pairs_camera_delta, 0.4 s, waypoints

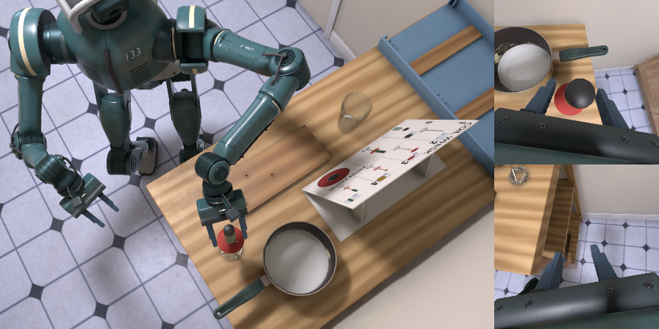R -387 141 1262, 49 62 61, -62 74 -26, 45. L -44 179 1124, 16 82 55, -97 24 -8, 65. Base. Camera 1331, 1 -33 -94

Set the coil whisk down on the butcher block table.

R: position x=+0 y=+0 z=+0 | L: position x=-5 y=-23 z=-1 grip=-1
